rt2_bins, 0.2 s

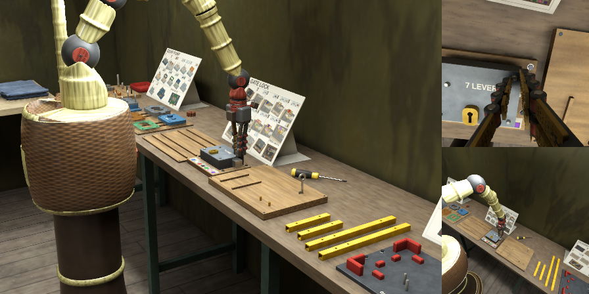R 590 -24 71, 0 0 -100, 42 -91 0, 15. Base. Camera -19 -1983 801, 25 91 -33, 96 -27 -1

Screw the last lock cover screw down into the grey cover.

0 129 127 130 128 128 164 225 128 128 128
